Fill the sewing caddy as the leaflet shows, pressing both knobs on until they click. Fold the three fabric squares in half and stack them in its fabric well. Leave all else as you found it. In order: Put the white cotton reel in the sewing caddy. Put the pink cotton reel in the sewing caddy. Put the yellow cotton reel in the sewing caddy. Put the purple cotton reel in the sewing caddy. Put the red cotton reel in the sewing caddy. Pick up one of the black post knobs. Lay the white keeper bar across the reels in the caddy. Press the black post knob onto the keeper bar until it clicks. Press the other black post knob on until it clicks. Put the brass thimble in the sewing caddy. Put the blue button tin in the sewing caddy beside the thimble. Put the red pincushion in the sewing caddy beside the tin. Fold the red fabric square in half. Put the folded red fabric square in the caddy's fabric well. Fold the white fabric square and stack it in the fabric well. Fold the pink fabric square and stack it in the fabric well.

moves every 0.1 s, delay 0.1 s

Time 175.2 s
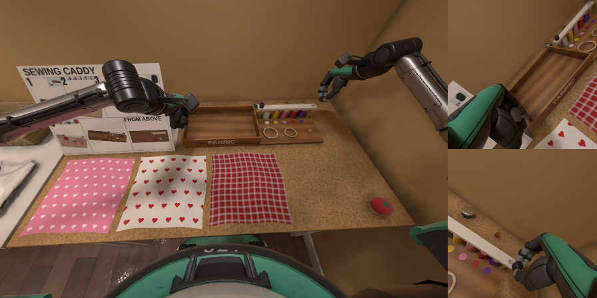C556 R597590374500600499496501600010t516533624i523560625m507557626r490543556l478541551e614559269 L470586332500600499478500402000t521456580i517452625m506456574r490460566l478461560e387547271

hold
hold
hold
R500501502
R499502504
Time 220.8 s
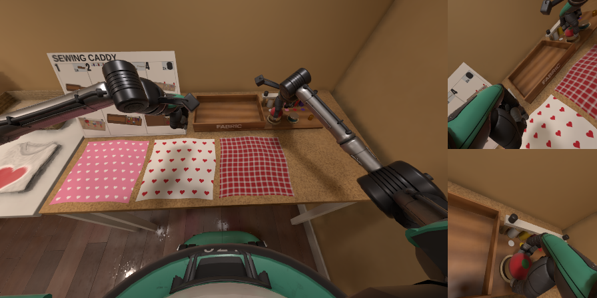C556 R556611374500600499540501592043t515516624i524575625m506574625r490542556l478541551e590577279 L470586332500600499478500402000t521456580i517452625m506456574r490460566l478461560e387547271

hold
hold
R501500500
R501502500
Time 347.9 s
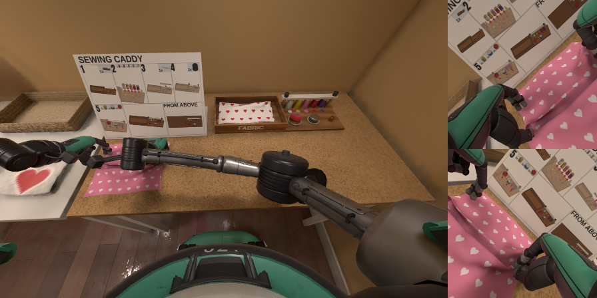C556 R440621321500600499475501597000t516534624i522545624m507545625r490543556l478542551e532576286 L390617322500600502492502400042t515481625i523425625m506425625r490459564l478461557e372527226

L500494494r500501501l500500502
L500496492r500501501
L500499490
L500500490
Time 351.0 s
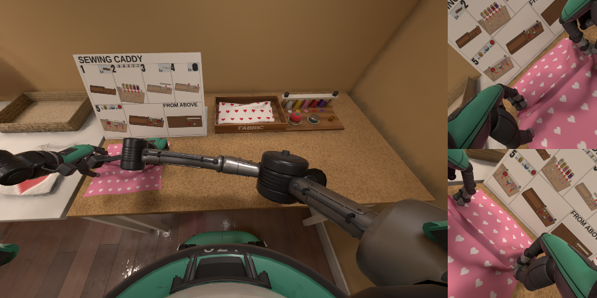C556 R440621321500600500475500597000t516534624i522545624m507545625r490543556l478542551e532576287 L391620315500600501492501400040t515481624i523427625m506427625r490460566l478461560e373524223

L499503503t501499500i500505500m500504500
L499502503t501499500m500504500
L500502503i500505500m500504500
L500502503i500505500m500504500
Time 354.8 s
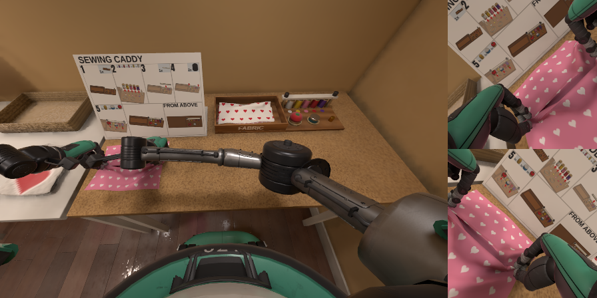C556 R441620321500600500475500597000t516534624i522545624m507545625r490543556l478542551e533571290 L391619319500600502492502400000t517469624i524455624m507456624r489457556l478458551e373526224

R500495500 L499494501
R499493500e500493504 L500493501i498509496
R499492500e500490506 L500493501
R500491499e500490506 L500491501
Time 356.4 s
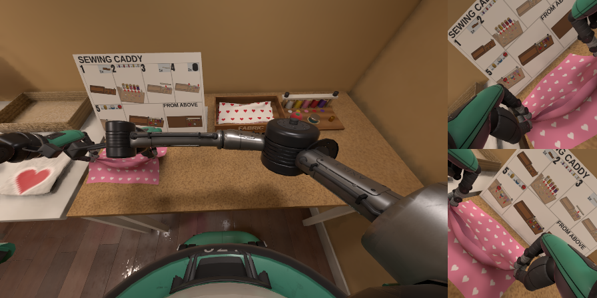C556 R440607321500600500475500597000t516534624i522545624m507545625r490543556l478542551e533561296 L390606320500600502492502400000t517468624i524455624m507456624r489457556l478458551e373522221

R505471503e504477511 L504471504
R508473505e507475511 L507473506
R512475507e511475511 L511474508
R515477508 L514476508
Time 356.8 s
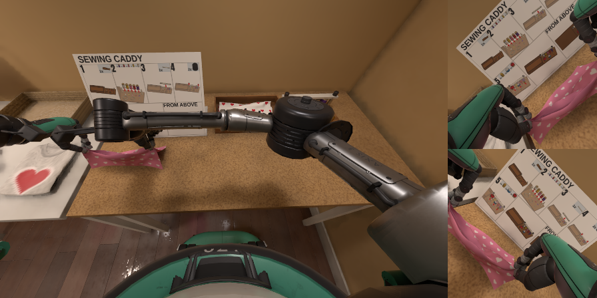C556 R443596323500600500475500597000t516534624i522545624m507545625r490543556l478542551e535552300 L392594322501600501492501400000t517468624i524455624m507456624r489457556l478458551e374520219

R520484508 L519483507
R523488507e521502504 L522487507
R526493506 L526492506
R529497504 L529496505
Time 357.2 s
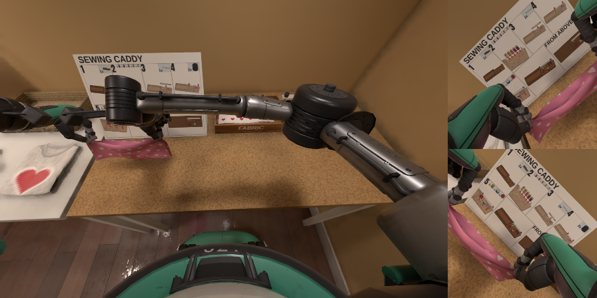C556 R452589326500600500475500597000t516534624i522545624m507545625r490543556l478542551e542548303 L401588325501600501492501400000t517468624i524455624m507456624r489457556l478458551e373521221

R530498504 L530498504
R530498505 L530498504
R529498505 L530498505
R529498504 L530498505
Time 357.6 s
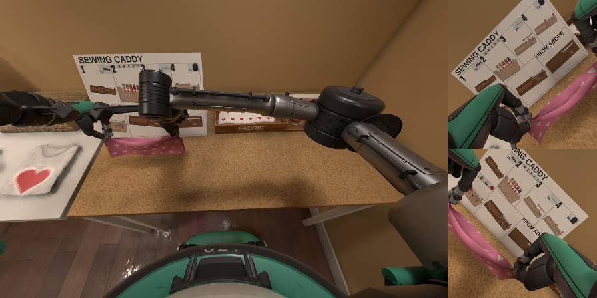C556 R464588328500600500475500597000t516534624i522545624m507545625r490543556l478542551e555550304 L413587327501600500492500400000t517468624i524455624m507456624r489457556l478458551e372526226

R530498504e529497499 L530497505
R530498505 L530498504
R530498505 L530498504
R530498504500499499500 L530497505
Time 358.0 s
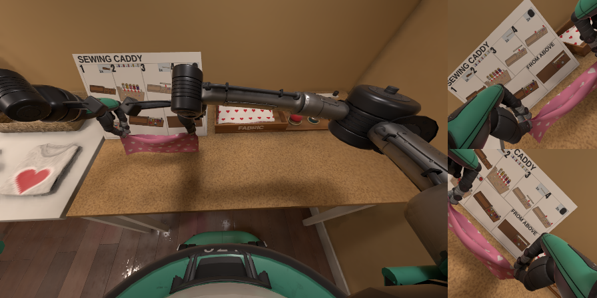C556 R477587330500600500475500597000t516534624i522545624m507545625r490543556l478542551e567549303 L426586328501600500492500400000t517468624i524455624m507456624r489457556l478458551e372533235

R530498504 L530498505
R529498505 L530498504
R529498505e528496491 L530498504
R530499505e528495489 L530499504
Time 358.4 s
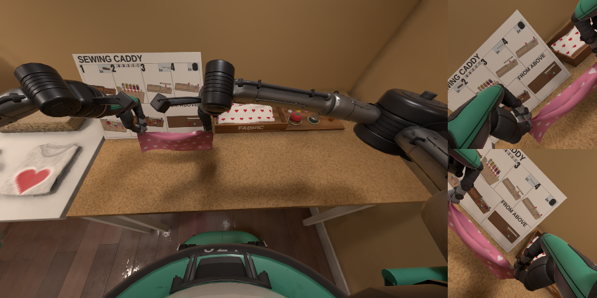C556 R490587332501600500475501597000t516534624i522545624m507545625r490543556l478542551e580549300 L439585331501600500492500400000t517468624i524455624m507456624r489457556l478458551e375542245

R530499505e528496488 L530499505
R530499505499500500500 L530499505e514514528
R530499505 L530500505e515512528
R529500505 L530499505
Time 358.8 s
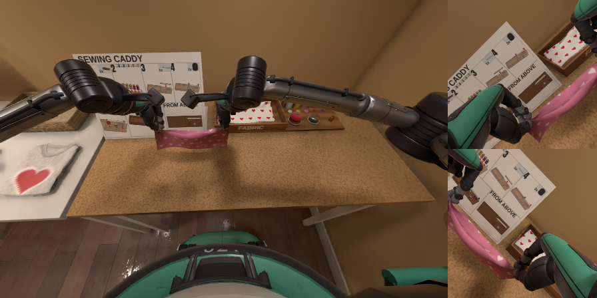C556 R503586334501600499475501597000t516534624i522545624m507545625r490543556l478542551e592548295 L452585333500600500492500400000t517468624i524455624m507456624r489457556l478458551e380549257

R529500505 L530500504
R530499504 L529500504
R530500504 L529500505
R530500505 L530499505
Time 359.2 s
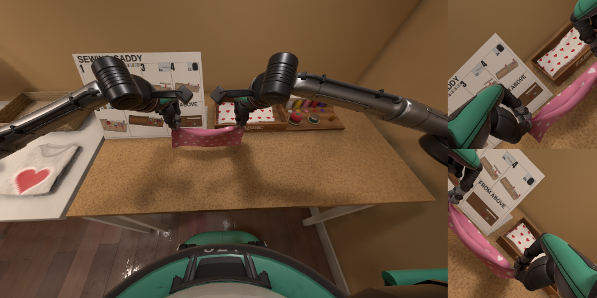C556 R516586336500600499475501597000t516534624i522545624m507545625r490543556l478542551e602546288 L465585335500600500492500400000t517468624i524455624m507456624r489457556l478458551e388554268

R530500505 L530499505
R530500505 L530499505
R529500505e519490480 L530500505
R529499505e517491480 L530500505
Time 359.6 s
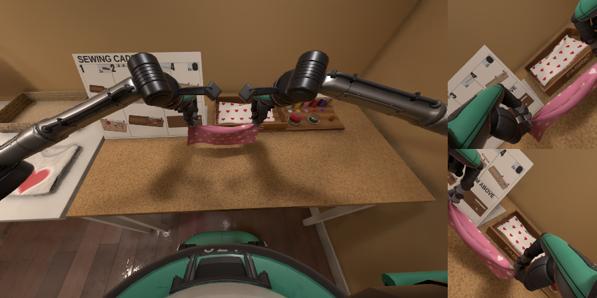C556 R528586338500600499474501597000t516534624i522545624m507544625r490543556l478542551e611545280 L478585337500600500492500400000t517468624i524455624m507456624r489457556l478458551e398558278

R528499507e515494481 L528499507
R527501510 L527501509
R526501513 L526500513
R525500516 L524500516
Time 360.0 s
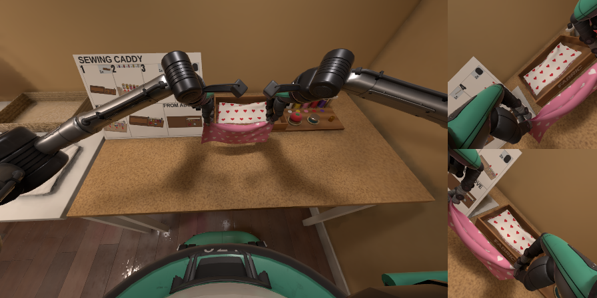C556 R540587342500600499475501597000t516534624i522545624m507544625r490543556l478542551e617542272 L490585341500600500492500400000t517468624i524455624m507456624r489457556l478458551e409560286

R523500519 L522500518
R521500519 L521500519
R517500516501499500500 L517500516
R512500512 L512500511e512495507
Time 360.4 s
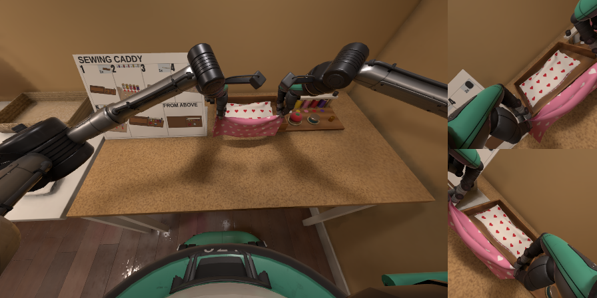C556 R550587350500600498474502597000t516534624i522545624m507544625r490543556l478542551e619541269 L499585349500600500492500400000t517468624i524455624m507456624r489457556l478458551e419559292

R506500506 L506500506
hold
hold
hold
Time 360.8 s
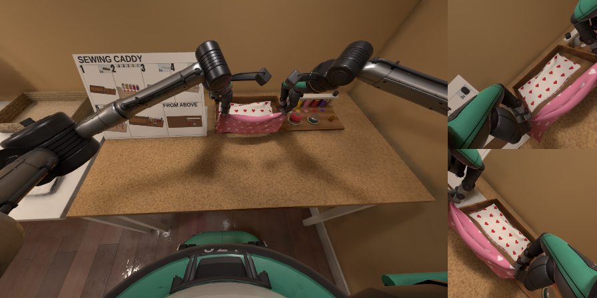C556 R552587352500600499474501596000t516534624i522545624m507544625r490543556l478542551e619541269 L501585351500600500492500400000t517468624i524455624m507456624r489457556l478458551e423558293

hold
hold
hold
hold
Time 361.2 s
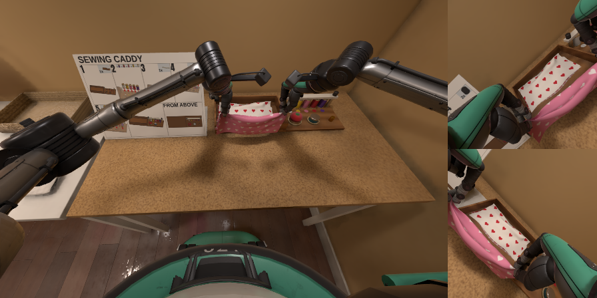C556 R552587352500600499474501596000t516534624i522545624m507544625r490543556l478542551e619541269 L501585351500600500492500400000t517468624i524455624m507456624r489457556l478458551e423558293

R501500502 L500500502
R501500505 L500501505
R501501509 L501501509501499500500
R502501512501500500500 L501501512
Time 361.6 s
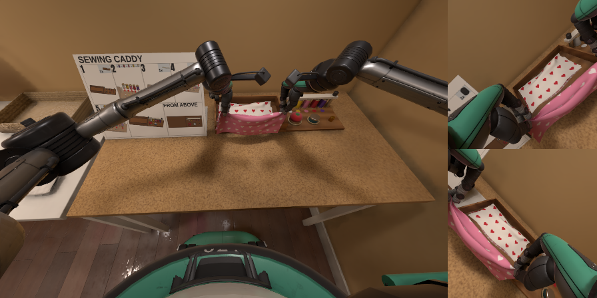C556 R552587354500600499474501596000t516534624i522545624m507544625r490543556l478542551e619541269 L501586352500600500492500400000t517468624i524455624m507456624r489457556l478458551e423558294

R502501513 L501501513501500500500
R503501513501501500500 L500501513
R502501512 L500501512501500500500
R502501512501500500500 L501501511
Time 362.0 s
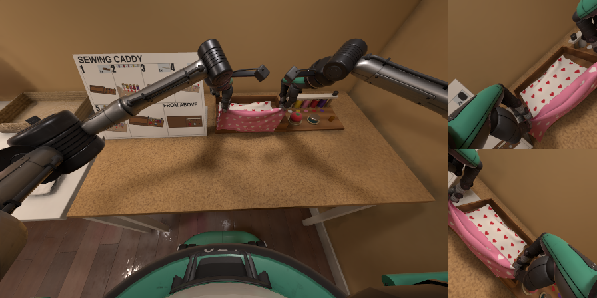C556 R553588359500600500474500597000t516534624i522545624m507544625r490543556l478542551e617542272 L502586358500600501492501400000t517468624i524455624m507456624r489457556l478458551e425558294

R502500510 L501501510502500500500
R501500507501500500500 L500500507
L500500503
hold
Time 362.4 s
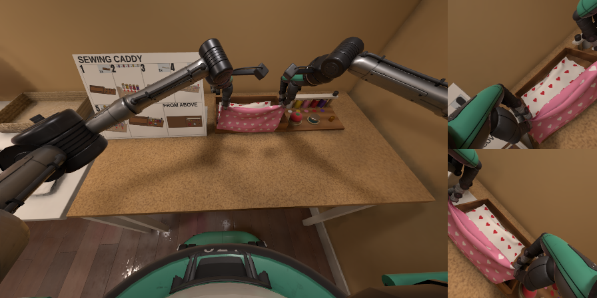C556 R554588363500600501474499597000t516534624i522545624m507544625r490543556l478542551e616543274 L502587362500600503492503400000t517468624i524455624m507456624r489457556l478458551e426557295

hold
R501500500
hold
hold
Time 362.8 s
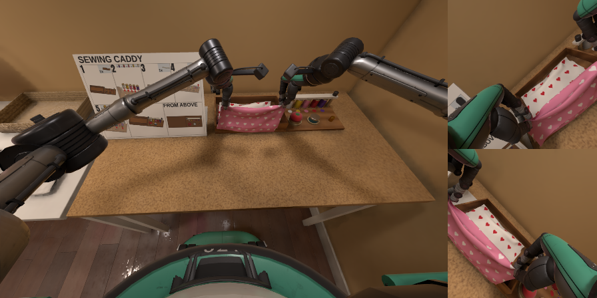C556 R554588363500600501474499597000t516534624i522545624m507544625r490543556l478542551e616543274 L502587362500600503492503400000t517468624i524455624m507456624r489457556l478458551e427557295

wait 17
R499501503 L500501503
R499502506501500500500 L500502506
R500504510 L500504509501500500500
R500506513502500500500e495500507 L500505511
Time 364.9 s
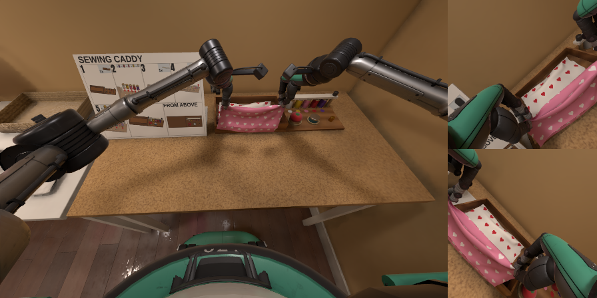C556 R554589365500600502474498597000t516534624i522545624m507544625r490543556l478542551e615543275 L502587363500600503492503400000t517468624i524455624m507456624r489457556l478458551e427557295

R499506515 L499506512501500500500
R499505515502500500500 L499506512502500500500
R499506514502500501500 L499506512
R500506514502500501500 L499506512502500500500
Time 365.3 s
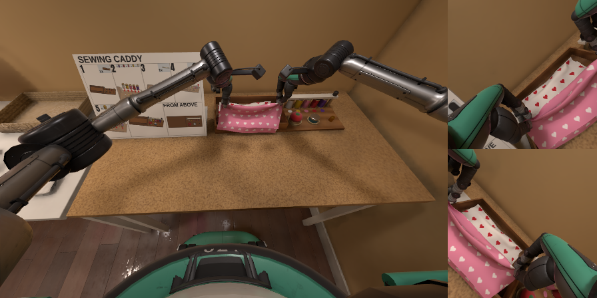C556 R554591371500600504474496597000t516534624i522545624m507544625r490543556l478542551e613544278 L502590368500600505492505400000t517468624i524455624m507456624r489457556l478458551e429558295

R499506514502500500500 L500505512
R500506515502500500500 L500506512502500500500
R499506515502500500500 L499506512
R500506514502500500500 L499506512
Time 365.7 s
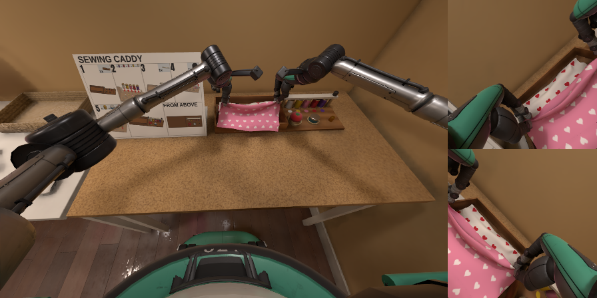C556 R554594377500600506474494596000t516534624i522545624m507544625r490543556l478542551e610546281 L502592374500600507492507401000t517468624i524455624m507456624r489457556l478458551e431558296

R499506514502500500500 L500506512502500500500
R500506514502500500500 L500506512
R499506514502500500500 L499507511502500500500
R499506514502500500500 L500506512
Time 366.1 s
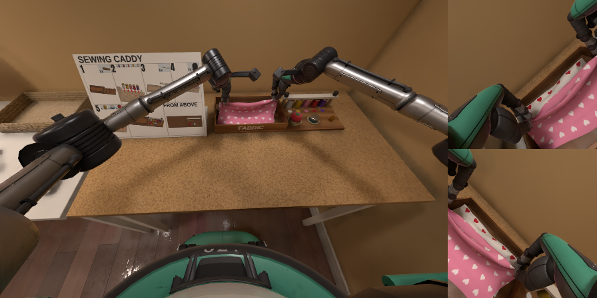C556 R553597383499600509474492596000t516534624i522545624m507544625r490543556l478542551e606548284 L501595379500600509492509401000t517468624i524455624m507456624r489457556l478458551e433558296

R499506514502500500500 L500507512502500500500e505497502
R499507514503500500500 L499506512
R499507514 L499506511502500500500
R499506514502500500500 L500506511502500499500
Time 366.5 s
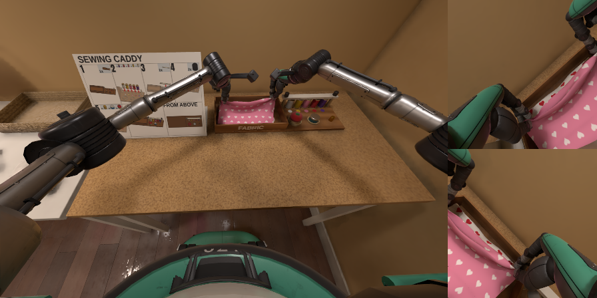C556 R553600390499599511474489596000t516534624i522545624m507544625r490543556l478542551e602549287 L501598384500599511492511401000t517468624i524455624m507456624r489457556l478458551e436557297

R500506514502501500500 L499507511502500500500
R499506514502501500500 L499507511502500500500
R499505511502500500500 L500505509502500500500
R500503508 L500504507
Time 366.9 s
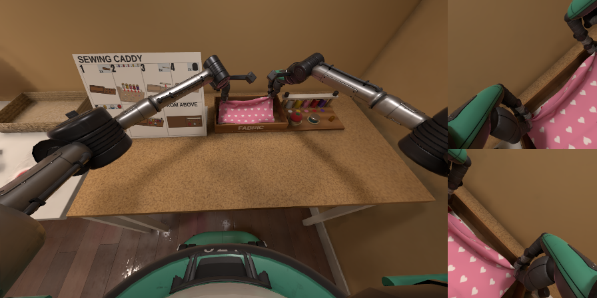C556 R553603396499599514474487596000t516534624i522545624m507544625r490543556l478542551e597551291 L501601390500599513492513401000t517468624i524455624m507456624r489457556l478458551e439558297

R500501504501500500500
hold
hold
hold
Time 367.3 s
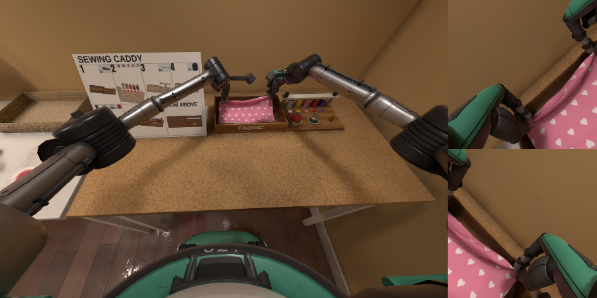C556 R553604398499599515474485596000t516534624i522545624m507544625r490543556l478542551e595551292 L501602391500599514492514401000t517468624i524455624m507456624r489457556l478458551e441558297

R500498497 L500498498
R501495494498500500500 L500496496499500500500
R501492491497500500500e506492498 L500494493497500500500
R501490489496500500500 L500492491496500500500
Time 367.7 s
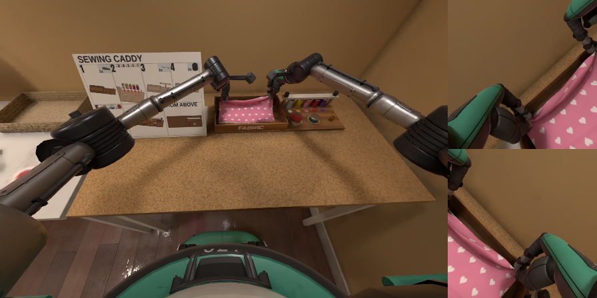C556 R553603397499599513474487596000t516534624i522545624m507544625r490543556l478542551e596551291 L501601390500599513492513401000t517468624i524455624m507456624r489457556l478458551e440558297

R501489487495500499500 L500491491496500500500
R501489487495500499500 L500492491495500500500
R500490487496500500500 L500492490495500500500
R501491487496500500500 L500493490496500500500
